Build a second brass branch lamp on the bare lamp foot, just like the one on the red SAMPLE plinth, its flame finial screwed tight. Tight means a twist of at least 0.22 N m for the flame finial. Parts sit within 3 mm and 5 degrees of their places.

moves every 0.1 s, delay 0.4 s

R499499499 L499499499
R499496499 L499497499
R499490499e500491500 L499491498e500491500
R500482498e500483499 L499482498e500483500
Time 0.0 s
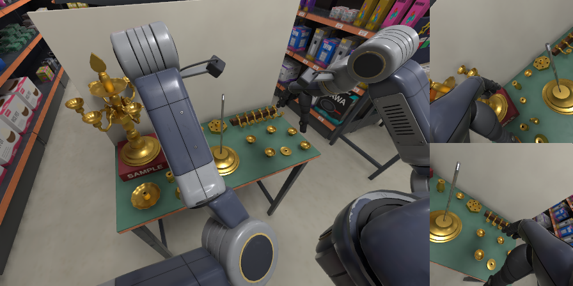C548 R552577348500600500474500597096t515488623i521606624m504606625r487607622l472604602e608573286 L470571337500600500526500403096t515512623i521394624m504394625r487393622l472396602e504573265 E484548

R500476498e500479500 L500476498e500478501
R499476498e500479502 L500476498e499478501
R499477499e500479501 L499477499e500478501
R499479499e500480500 L499479499e500480501
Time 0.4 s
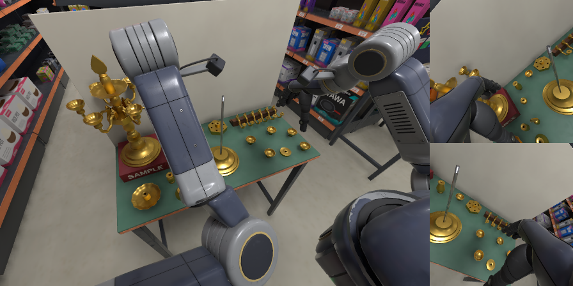C548 R552576348500600500474500597096t515488623i521606624m504606625r487607622l472604602e608573286 L470571337500600499526500403096t515512623i521394624m504394625r487393622l472396602e503573265 E484548

R499480499e500482500 L499481499e500481500
R499483498e500484499 L499483499e500483499
R499489498e500489497 L499490498e500488498
hold
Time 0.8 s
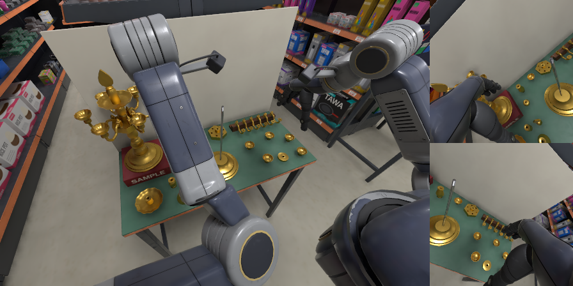C548 R552575348500600500474500597096t515488623i521606624m504606625r487607622l472604602e608573287 L470570337500600500526500403096t515512623i521394624m504394625r487393622l472396602e503572265 E484548

hold
hold
L499498499
hold
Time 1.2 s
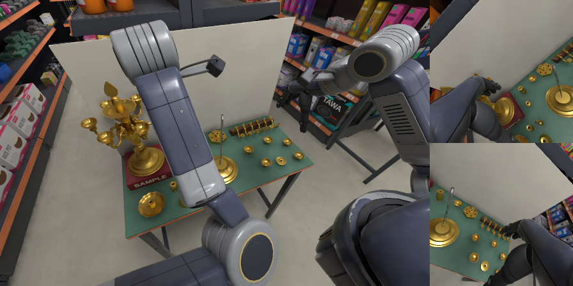C548 R552577348500600500474500597096t515488623i521606624m504606625r487607622l472604602e608573286 L470572337500600500526500403096t515512623i521394624m504394625r487393622l472396602e504573265 E484548

B501497501
B502490503
B504479506
B506468509
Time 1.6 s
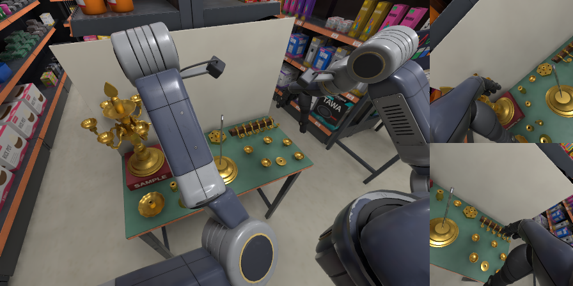C548 R552577348500600500474500597096t515488623i521606624m504606625r487607622l472604602e608573286 L470572337500600500526500403096t515512623i521394624m504394625r487393622l472396602e503573265 E484548

B508459511
B510452513
B511448514
B511446515
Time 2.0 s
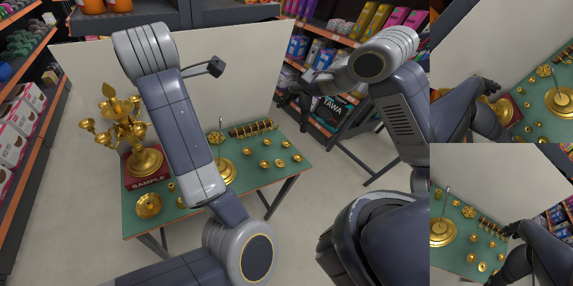C548 R552576349500600500474500597096t515488623i521606624m504606625r487607622l472604602e608573286 L471572338500600500526500403096t515512623i521394624m504394625r487393622l472396602e504573265 E484548

R498499498 B511447515
B510451514
B508457512
B507464510
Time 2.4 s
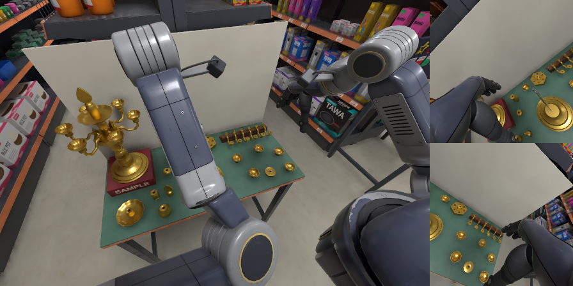C548 R552577348500600500474500597096t515488623i521606624m504606625r487607622l472604602e605573284 L470572337500600499526500403096t515512623i521394624m504394625r487393622l472396602e501573263 E484548

B505473507
B503484504
hold
hold
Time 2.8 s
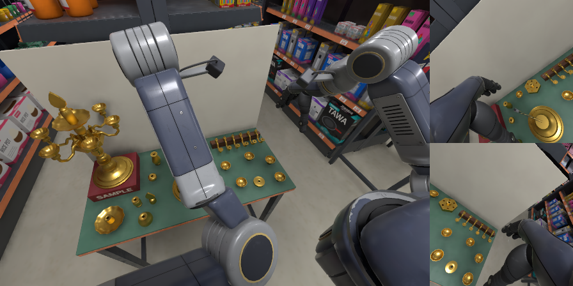C548 R551577348500600499474500597096t515488623i521606624m504606625r487607622l472604602e605573284 L470572337500600499526500403096t515512623i521394624m504394625r487393622l472396602e501573263 E484548

hold
hold
hold
hold
